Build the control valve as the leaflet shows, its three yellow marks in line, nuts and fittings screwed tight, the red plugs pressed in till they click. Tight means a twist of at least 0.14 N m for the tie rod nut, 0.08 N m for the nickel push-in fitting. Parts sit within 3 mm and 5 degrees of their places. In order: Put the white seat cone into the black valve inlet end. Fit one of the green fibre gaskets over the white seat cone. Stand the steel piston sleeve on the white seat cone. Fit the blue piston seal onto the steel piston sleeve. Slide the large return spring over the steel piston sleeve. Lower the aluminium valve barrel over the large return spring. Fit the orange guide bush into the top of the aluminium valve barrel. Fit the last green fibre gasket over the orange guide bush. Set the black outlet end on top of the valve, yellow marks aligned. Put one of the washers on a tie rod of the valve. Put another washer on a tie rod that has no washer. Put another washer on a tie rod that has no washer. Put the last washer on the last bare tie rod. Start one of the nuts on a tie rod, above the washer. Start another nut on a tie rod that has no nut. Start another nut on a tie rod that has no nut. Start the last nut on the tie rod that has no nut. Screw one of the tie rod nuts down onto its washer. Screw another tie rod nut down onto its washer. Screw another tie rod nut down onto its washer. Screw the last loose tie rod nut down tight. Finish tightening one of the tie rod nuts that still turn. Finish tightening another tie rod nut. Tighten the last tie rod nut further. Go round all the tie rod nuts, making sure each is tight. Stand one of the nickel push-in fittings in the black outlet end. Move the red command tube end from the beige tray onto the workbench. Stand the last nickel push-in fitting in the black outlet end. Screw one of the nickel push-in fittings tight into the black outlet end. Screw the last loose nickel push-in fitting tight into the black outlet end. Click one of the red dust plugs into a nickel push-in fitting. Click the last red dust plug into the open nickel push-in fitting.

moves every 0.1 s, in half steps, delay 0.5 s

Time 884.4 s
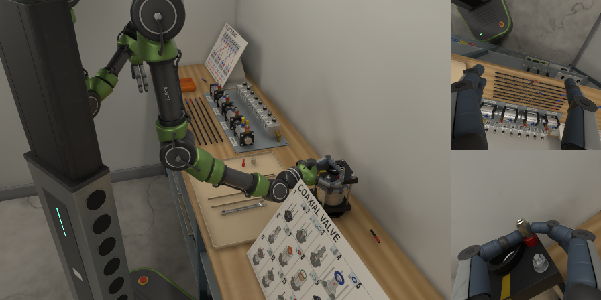C533 R596685492600499494495538407025t500487629i512515631m488543645e467647470 L409662619500600500456500590126t500575645i512426647m488426647e376647539

R498502499m500503501
R497502501
Rm500503501
Rm500503501
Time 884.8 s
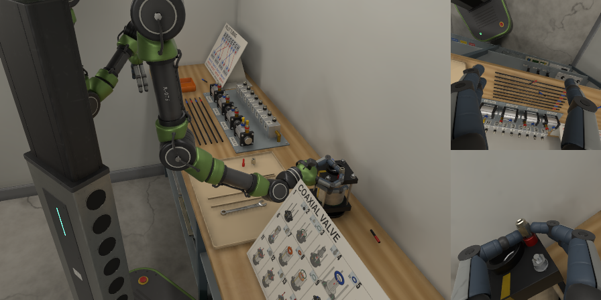C533 R596686492600499494495538407025t500487629i512515631m488543645e466647470 L409662619500600500456500590126t500575645i512426647m488426647e376647539

Rm500503501
Rm500503501
Rm500503501
R499500497m500503501
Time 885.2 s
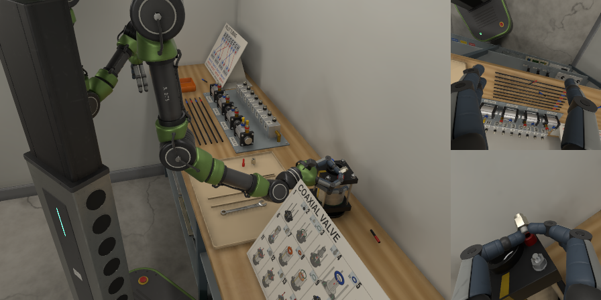C533 R596686492600499494495538407020t500491627i512510629m488545646e467647470 L409662619500600500456500590126t500575645i512426647m488426647e376647539

Rm500504501
Rm500504501
R500500500m500504500
Rm500504500
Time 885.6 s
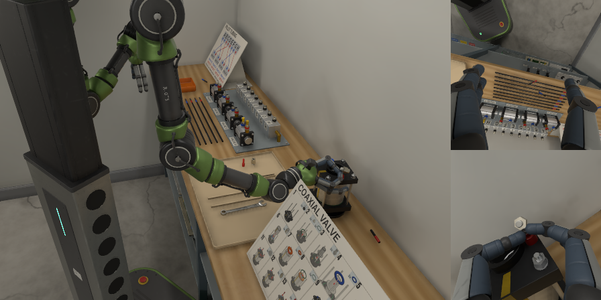C533 R596686492600499494495538407020t500491627i512508628m488549647e467647470 L409662619500600500456500590126t500575645i512426647m488426647e376647539

Rm500504500
Rm500504500
Rm500504500
Rm500504500
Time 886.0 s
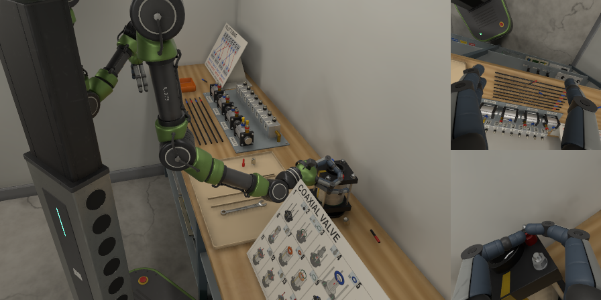C533 R596686492600499494495538407023t500491627i512508628m488554648e466647470 L409662619500600500456500590126t500575645i512426647m488426647e376647539

hold
Rm500503500
Rm500503500
Rm500503500
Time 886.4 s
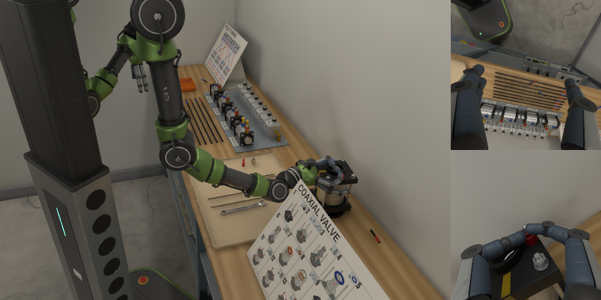C533 R596686492600499494495538407025t500491627i512508628m488558648e467647470 L409662619500600500456500590126t500575645i512426647m488426647e376647539

Rm500503500
Rm500504500
hold
Rm500504499
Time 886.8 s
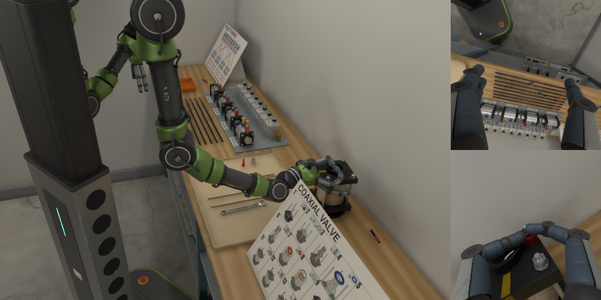C533 R596686492600499494495538407027t500491627i512508628m488562648e467647470 L409662619500600500456500590126t500575645i512426647m488426647e376647539

Rm500505499
hold
Rm500504499
hold
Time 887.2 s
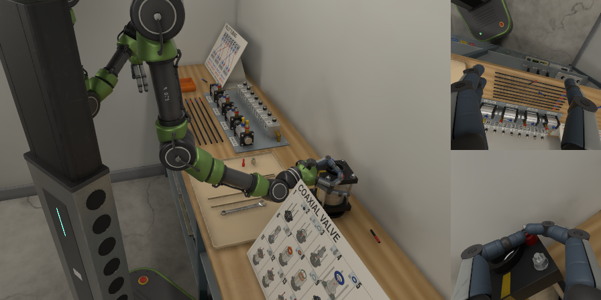C533 R596686492600499494495538407029t500491627i512508628m488567648e467647470 L409662619500600500456500590126t500575645i512426647m488426647e376647539

hold
hold
hold
hold
hold
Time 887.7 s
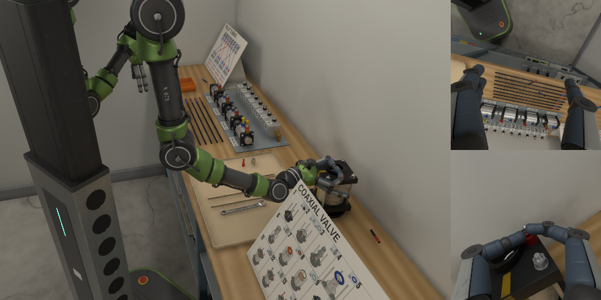C533 R596686492600499494495538407032t500491627i512508628m488573647e467647470 L409662619500600500456500590126t500575645i512426647m488426647e376647539

hold
hold
hold
hold
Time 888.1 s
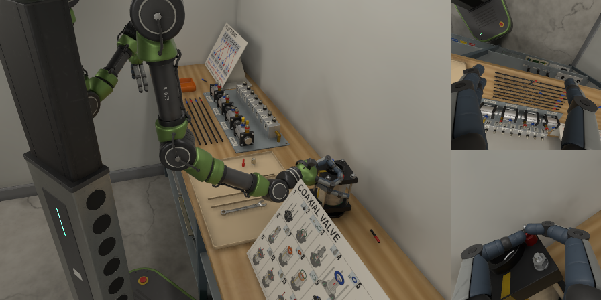C533 R596686492600499494495538407033t500491627i512508628m488574647e467647470 L409662619500600500456500590126t500575645i512426647m488426647e376647539

hold
hold
hold
hold
hold
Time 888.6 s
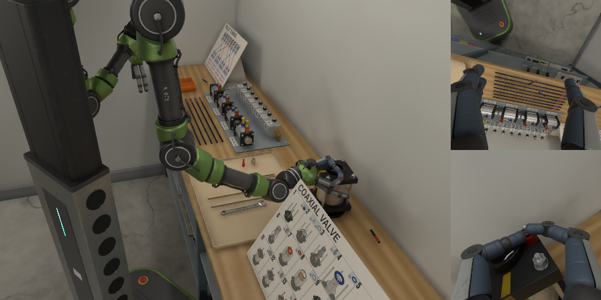C533 R596686492600499494495538407033t500491627i512508628m488574647e467647470 L409662619500600500456500590126t500575645i512426647m488426647e376647539

hold
hold
hold
hold
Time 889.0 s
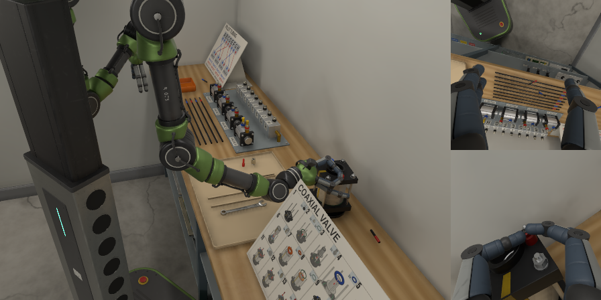C533 R596686492600499494495538407033t500491627i512508628m488574647e467647470 L409662619500600500456500590126t500575645i512426647m488426647e376647539

hold
hold
hold
hold
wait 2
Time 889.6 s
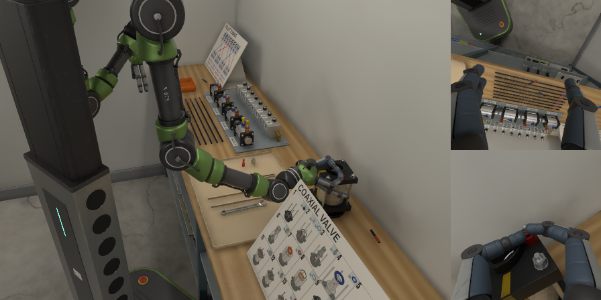C533 R596686492600499494495538407033t500491627i512508628m488574647e467647470 L409662619500600500456500590126t500575645i512426647m488426647e376647539

hold
hold
hold
hold
hold
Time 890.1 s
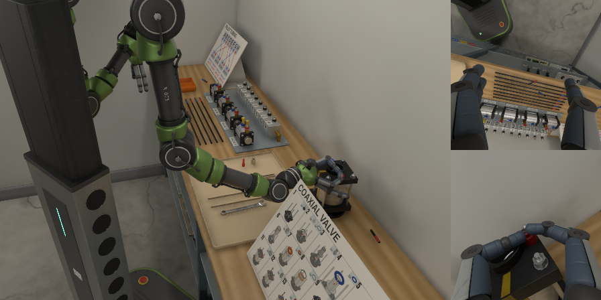C533 R596686492600499494495538407033t500491627i512508628m488574647e467647470 L409662619500600500456500590126t500575645i512426647m488426647e376647539

hold
hold
hold
hold
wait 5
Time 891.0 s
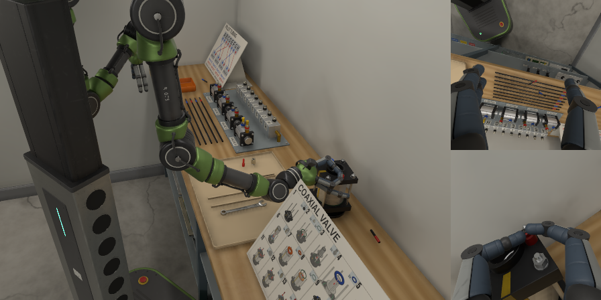C533 R596686492600499494495538408033t500491627i512508628m488574647e467647470 L409662619500600500456500590126t500575645i512426647m488426647e376647539

hold
hold
hold
hold
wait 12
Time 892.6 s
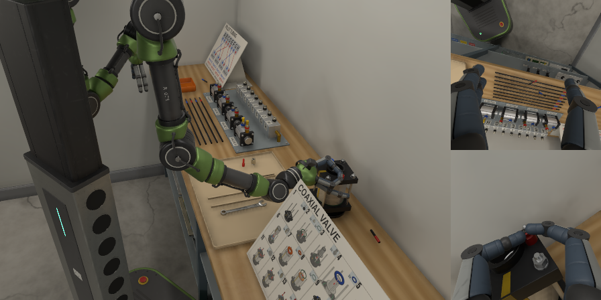C533 R596686492600499494495538407033t500491626i512508628m488574647e467647470 L409662619500600500456500590126t500575645i512426647m488426647e376647539

hold
hold
hold
hold
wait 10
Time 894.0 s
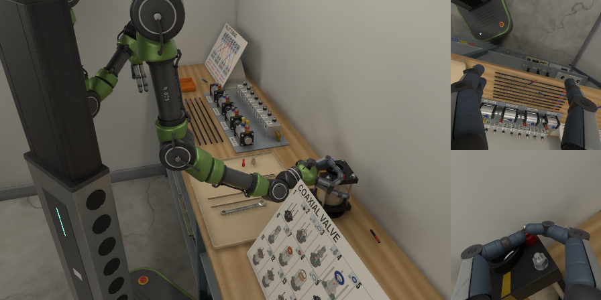C533 R596686492600499494495538407033t500491626i512508628m488574647e467647470 L409662619500600500456500590126t500575645i512426647m488426647e376647539

hold
hold
hold
hold
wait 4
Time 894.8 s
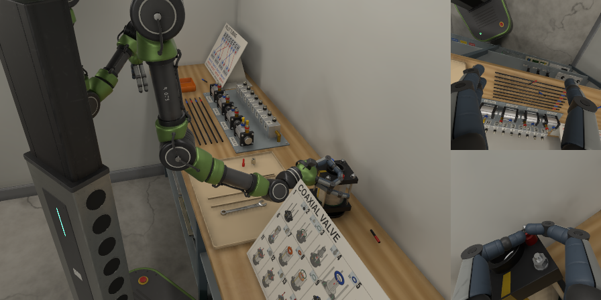C533 R596686492600499494495538407033t500491626i512508628m488574647e467647470 L409662619500600500456500590126t500575645i512426647m488426647e376647539

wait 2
R499496497
R499488497
R499472497
R500452500499500497500
R501436504492498493500
R501428509487496489500
R501442509486496491500
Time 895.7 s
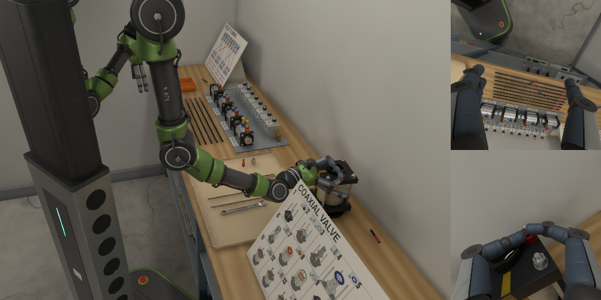C533 R596686492600499494495538407033t500491626i512508628m488574647e467647470 L409662619500600500456500590126t500575645i512426647m488426647e376647539

R501462504
hold
hold
hold
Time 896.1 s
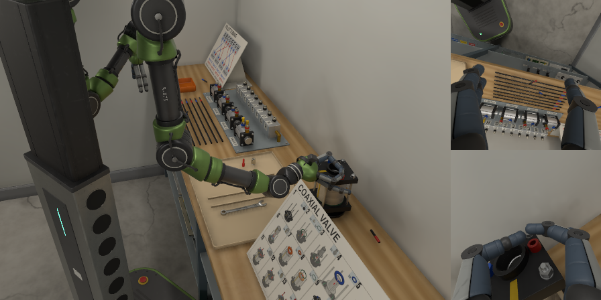C533 R596680492600498494495537407033t500491626i512508628m488574647e464647469 L409662619500600500456500590126t500575645i512426647m488426647e376647539

hold
R501476511485496488500t500485503i500514503m500492500
R503454522468494476500m500488500
R506436532456492468500m500489499
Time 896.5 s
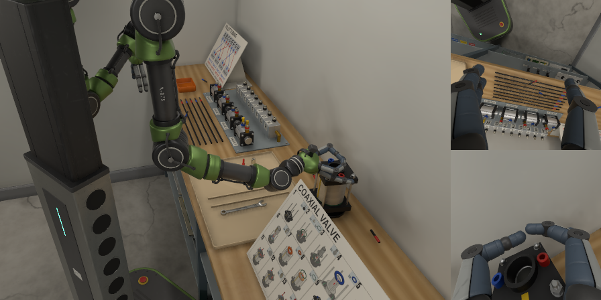C533 R596673494600495496498531405033t500491626i512508628m488574647e462647469 L409662619500600500456500590126t500575645i512426647m488426647e376647539

R507432536450490466500t500495501m500489500
R504436537452490467500m500489500
R502440537454490467500m500488500
R500446536458490469500m500488500
